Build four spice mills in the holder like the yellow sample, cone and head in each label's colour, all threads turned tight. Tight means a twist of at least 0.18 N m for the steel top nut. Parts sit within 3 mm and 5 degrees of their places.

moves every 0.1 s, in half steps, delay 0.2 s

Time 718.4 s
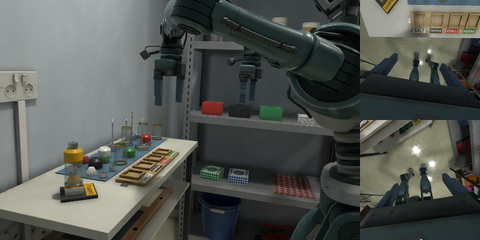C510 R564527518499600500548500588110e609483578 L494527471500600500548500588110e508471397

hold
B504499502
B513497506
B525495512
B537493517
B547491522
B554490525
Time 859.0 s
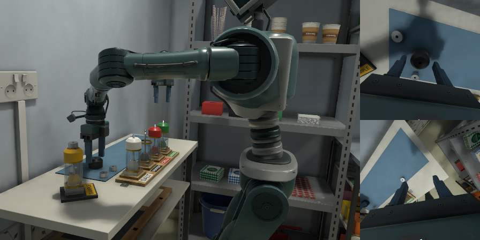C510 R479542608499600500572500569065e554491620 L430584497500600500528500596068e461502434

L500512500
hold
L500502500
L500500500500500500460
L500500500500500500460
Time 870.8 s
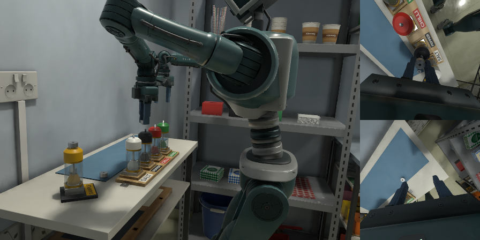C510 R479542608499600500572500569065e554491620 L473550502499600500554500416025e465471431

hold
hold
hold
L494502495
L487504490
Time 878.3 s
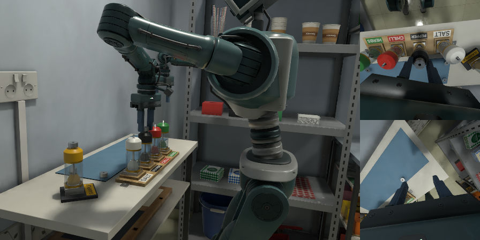C510 R479542608499600500572500569065e554491620 L473556500500600500452500412036e463477430

L500500500502392501500
L500500500501402498500
L500500500501418498500
L500500500500450500500
hold
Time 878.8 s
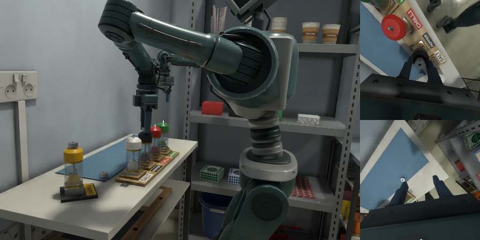C510 R479542608499600500572500569065e554491620 L473556500500600500546500411036e464474430

hold
L500500500500500500464
hold
hold
hold
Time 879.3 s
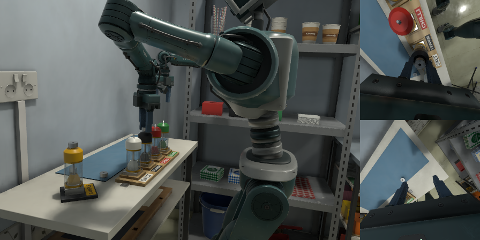C510 R479542608499600500572500569065e554491620 L473556500500600500559500419028e464473431

L500500500500508500500
L500500500500538500500
L500500500500572500500e500502497
L500500500500594500500
L500500500500604500500
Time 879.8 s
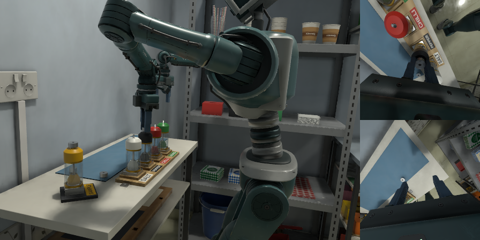C510 R479542608499600500572500569065e554491620 L473556501500600500541500409024e464474431

L500500500500608500500
L500500500499608502500
L500500500499608502500
L498500499500610500500e500504500
L498500499500610500500
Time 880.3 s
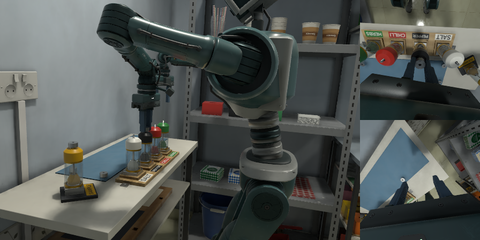C510 R479542608499600500572500569065e554491620 L473556501500600500446500416024e463477430

L500500500499610502500
L500500500499610502500
L498500499499608502500
L498500499499610502500
L498500499499610502500e500500503
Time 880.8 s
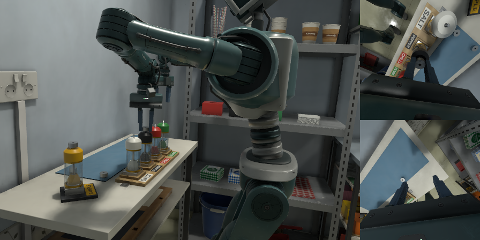C510 R479542608499600500572500569065e554491620 L473556501501600500400501505024e463480429

L498500499499610502500
L500500500499610502500
L500500500499610502500
L500500500500608500500
L497500500500608500500e500502500
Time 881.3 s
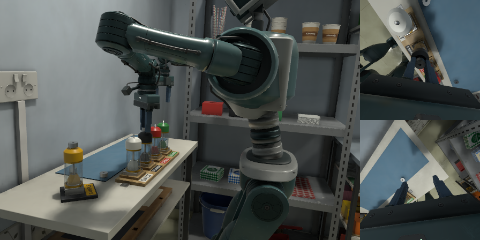C510 R479542608499600500572500569065e554491620 L473556501500600500454500589024e462482428

L497500500499610502500
L500500500499610502500
L500500500499610502500
L500500500500610500500
L498500499500608500500e500500500
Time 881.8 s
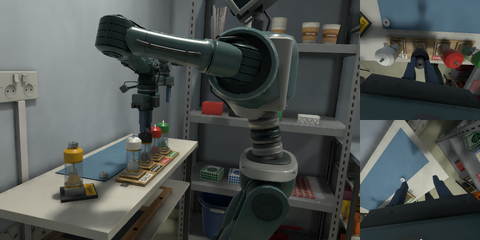C510 R479542608499600500572500569065e554491620 L473556501500600500554500584024e462484428

L500500500499600502500
L500502500499586502500
L500500500499552502500
hold
hold
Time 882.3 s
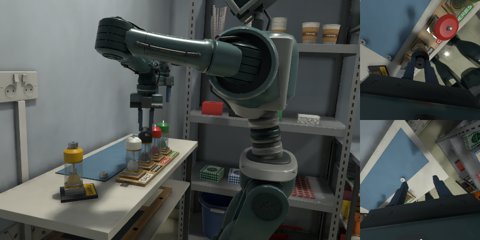C510 R479542608499600500572500569065e554491620 L473556501500600500599500510023e462485428

hold
L498500499500500500513
hold
hold
hold
L502500501499486502500
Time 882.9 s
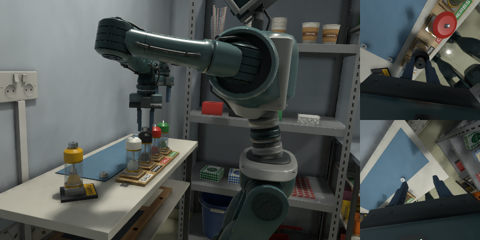C510 R479542608499600500572500569065e554491620 L473556500501600500600499507032e462485427

L500500500500460500500
L500500500500432500500
L500500500500408500500e502490501
Re500496500 L500500500502396501500
L500500500502392501500
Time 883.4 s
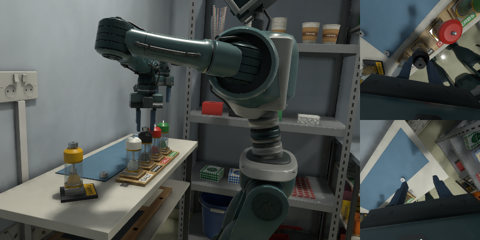C510 R479542608499600500572500569065e554491620 L473556500500600500593500536037e462485428

L499500502500390500500
L500500500501390498500
L500500500503390500500
L500500500500392500500e502492501
L500500500500390500500
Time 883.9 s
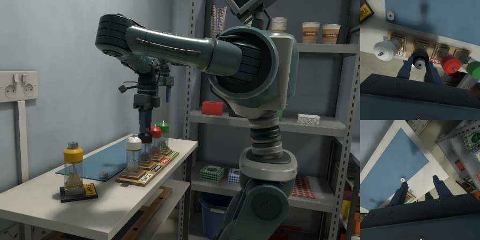C510 R479542608499600500572500569065e554490620 L473556501500600500518500598037e462483428

L500498500500390500500
L500498500500392500500
L500500500502392501500e502488501
L500500500502390501500
L500500500501390498500
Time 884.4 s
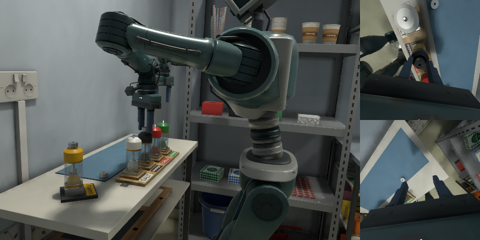C510 R479542608499600500572500569065e554491620 L473556500500600499424501565037e462482429

L500502500501390498500
L500500500500390500500e502488504
L500500500500392500500
L500500500502390501500
L500500500500390500500e503486505
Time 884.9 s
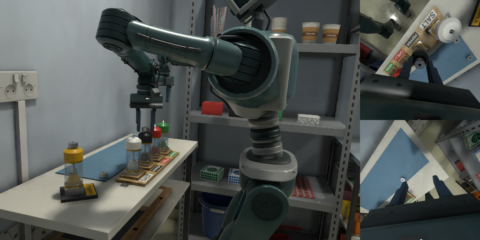C510 R479542608500600500572500569065e554490620 L473556500500600500406500467037e463479429

L500500500500392500500
L502500501500392500500
L500500500500390500500
L500500500500390500500
L500500500502390501500e505482504
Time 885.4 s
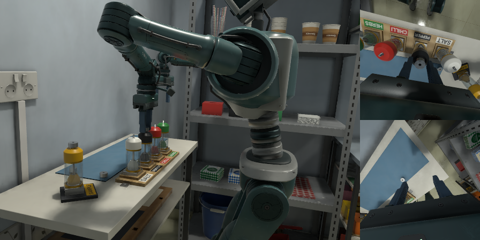C510 R479542608500600500572500569065e554491620 L473556501500600500481500402037e463476430

L500500500502402501500
L500498500500420500500
L500500500501446498500
L500500500500476500500
L500500500
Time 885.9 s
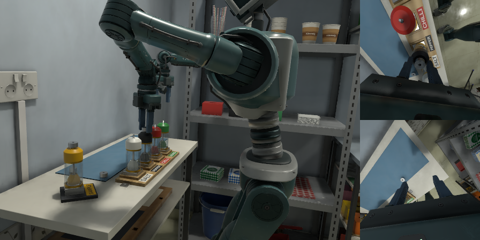C510 R479542608499600500572500569065e554491620 L473556500500600500568500427037e464473431

hold
L500500500501502498464
hold
L500500500500500500500
hold
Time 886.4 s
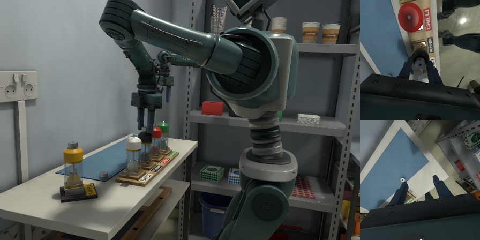C510 R479542608499600500572500569065e554491620 L473556501500600500576500435034e464473431

hold
hold
L500500500500524500500
L500500500500568500500
L500500500500600500500
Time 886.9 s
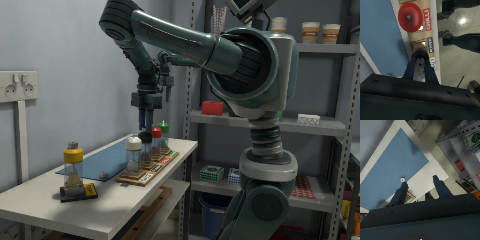C510 R479542608499600500572500569065e554491620 L473556501500600500574500433024e464473431

L500500500499608502500e497510498
L500500500499608502500
L498500499499610502500
L498502499499610502500e498508499
L498502499499608502500
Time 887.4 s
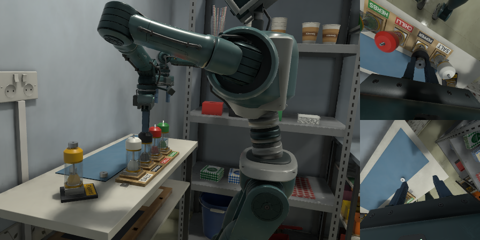C510 R479542608499600500572500569065e554490620 L473556501500600500489500401024e463476430

L500500500499610502500
L500500500499610502500
L498502499499610502500e499506502
L498502499499608502500
L498502499499610502500
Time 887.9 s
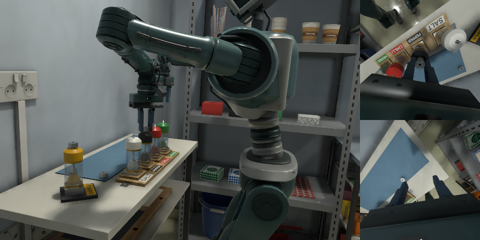C510 R479542608500600500572500569065e554491620 L473556501500600500408501460024e463479429

L498502499499610502500
L498502499499608502500
L500502500499608502500e500500500
L500502500499610502500
L498502499499610502500
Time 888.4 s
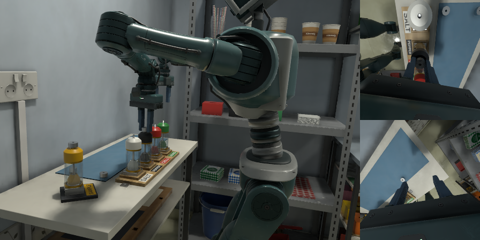C510 R479542608499600500572500569065e554490620 L473556500501600500419500559024e462482428

L498502499500610500500
L500502500500610500500
L500502500499608502500e499502502
L500502500499610502500
L499502502499610502500
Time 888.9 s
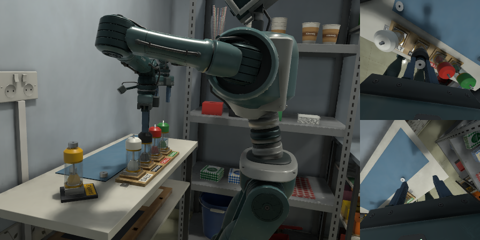C510 R479542608499600500572500569065e554491620 L473556500500600500510500599023e462483428

L497502500500610500500
L498502499500610500500e500502500
L500502500499610502500
L500502500499584502500
L500502500499540502500
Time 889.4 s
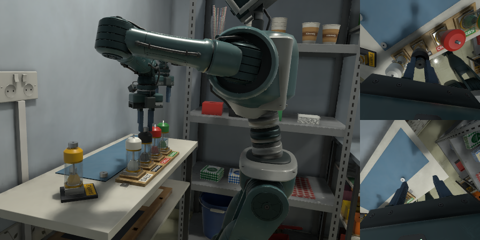C510 R479542608499600500572500569065e554490620 L473556500501600500591499541023e462485428

hold
hold
L497502500500500500513
hold
L500500500
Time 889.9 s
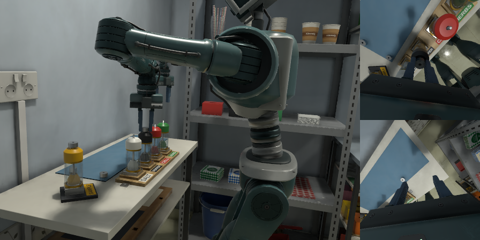C510 R479542608499600500572500569065e554490620 L473556501501600500599500513024e462485428

hold
L502500501499496502500
L500500500499472502500
L500500500500446500500
L500500500502420501500e501492498
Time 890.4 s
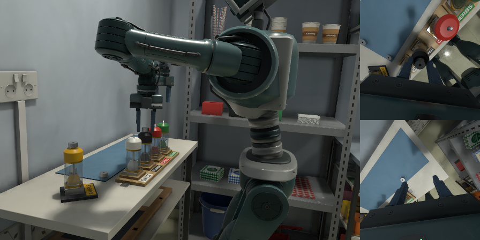C510 R479542608499600500572500569065e554490620 L473557501500600500598500518037e462485428

L500500500502400501500
L500498500501392498500
L500498500501390498500
L500500500500390500500e502488501
L500500500500392500500
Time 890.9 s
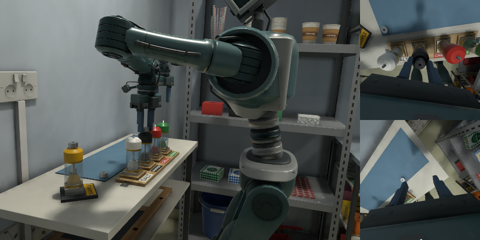C510 R479542608499600500572500569065e554491620 L473556500500600500551500586037e462484428

L500498500502392501500
L500500500502390501500
L500500500501390498500e502490501
L500500500501392498500
L500500500500390500500
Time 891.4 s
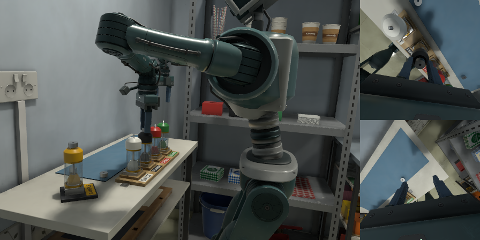C510 R479542608499600500572500569065e554491620 L473556500500600500451500587037e462482428

L500502500500390500500
L500500500500392500500
L500500500500392500500e502488501
L500500500502390501500
L500500500502390501500
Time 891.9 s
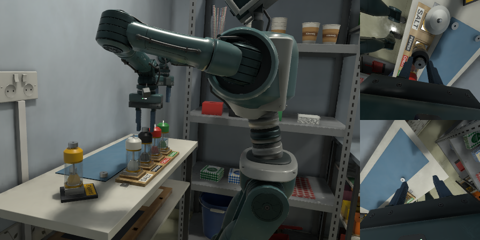C510 R479542608499600500572500569065e554491620 L473556500500600500400500502037e463480429

L500500500500390500500
L500500500500390500500e502488504
L500500500500390500500
L502500501501392498500
L500500500501390498500e503486502
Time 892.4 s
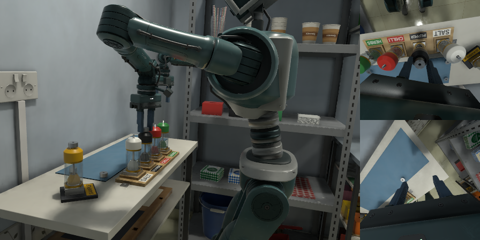C510 R479542608499600500572500569065e554490620 L473556500500600500449500414037e463478430

L498500499500390500500
L500500500500392500500
L500500500500396500500
L500500500500410500500
L500500500500432500500
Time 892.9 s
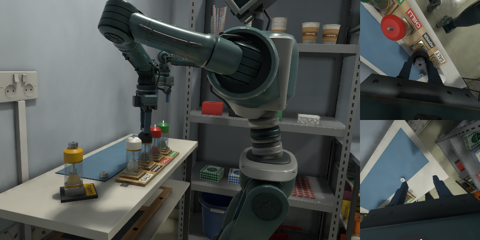C510 R479542608499600500572500569065e554490620 L473557500500600500548500412037e464475430

L500500500500462500500
hold
hold
L500500500500500500464
hold
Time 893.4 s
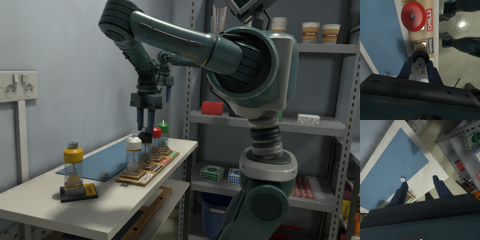C510 R479542608499600500572500569065e554490620 L473557500500600500580500440036e464473431

hold
hold
L500500500500508500500
L500500500500548500500e502496501
L500500500500588500500
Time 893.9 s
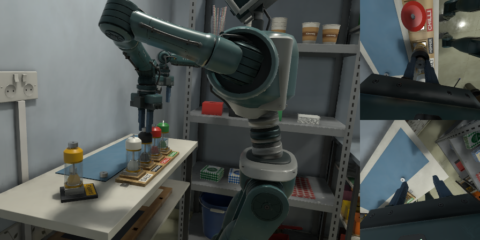C510 R479542608499600500572500569065e554490620 L473557500500600500580500439024e464473431

L500500500500606500500
L500500500500610500500
L500500500499608502500
L500500500499610502500
L500500500499610502500
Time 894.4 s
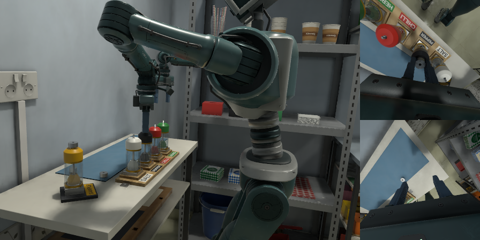C510 R479542608500600500572500569065e554490620 L473557500500600500506500400023e464475430

L500500500499608502500e498506499
L498500499499608502500
L498500499499610502500
L498500499499610502500
L498500499499610502500e500502500
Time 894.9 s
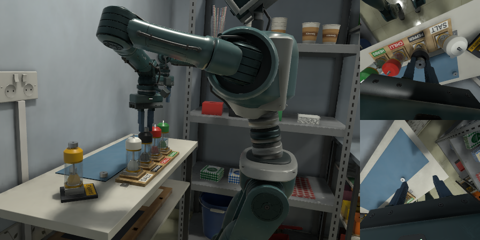C510 R479542608499600500572500569065e554490620 L473557501500600501417501445023e463479429

L500500500499610502500
L499500502499610502500
L499500502499610502500
L498500499500608500500
L498500499502608501500e500504497
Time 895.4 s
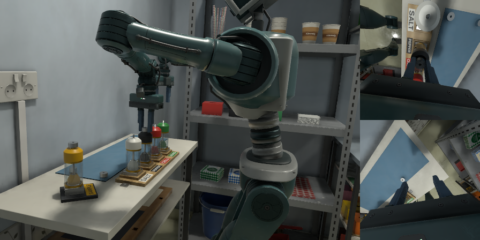C510 R479542608500600500572500569065e554491620 L473557501501600500411501545023e462481429

L500500500500610503500
L499500502499610502500
L499500502499610502500
L500500500500608500500e500504497
L500500500502610501500
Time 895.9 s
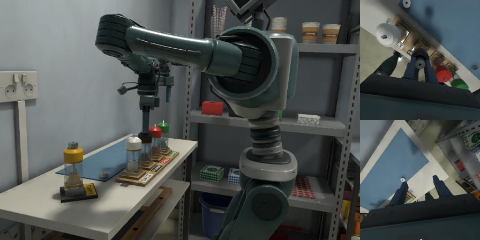C510 R479542608499600500572500569065e554490620 L473557501501600499494501600023e462483428

L500500500500610500500
L499500502500610500500e500500500
L499500502500610500500
L500500500499602502500
L500500500502564501500
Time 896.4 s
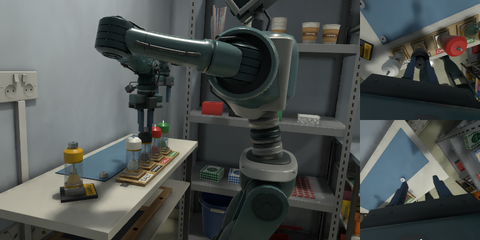C510 R479542608499600500572500569065e554491620 L473557500501600500583500556023e462484428

L500500500502522501500
hold
hold
L499500502500500500513
hold
